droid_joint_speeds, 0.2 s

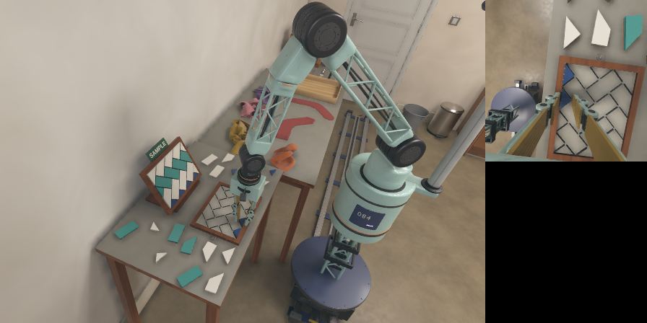R joints 55 44 125 0 11 -55, 388 -506 41, 0 0 -100, 0 -100 0, 35. Torso joints 227. Base. Camera 1214 -274 1084, -73 -23 -65, -38 92 10

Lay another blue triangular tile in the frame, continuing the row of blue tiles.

[0.01, -0.10, 0.01, -0.01, 0.09, 0.00, 0.76, 0.000, 0.000, 0.000, 0.00]
